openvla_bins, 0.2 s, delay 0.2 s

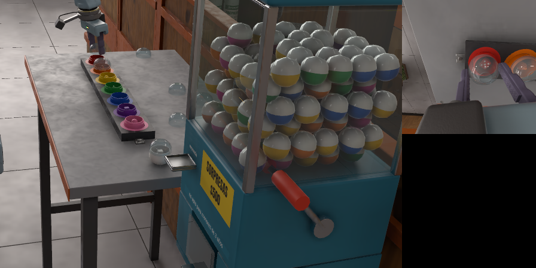R -330 -273 1977, 4 86 50, 57 40 -72, 50. Base. Camera 703, 8 -90 -43

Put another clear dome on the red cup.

128 128 128 128 128 128 166 128 128 128
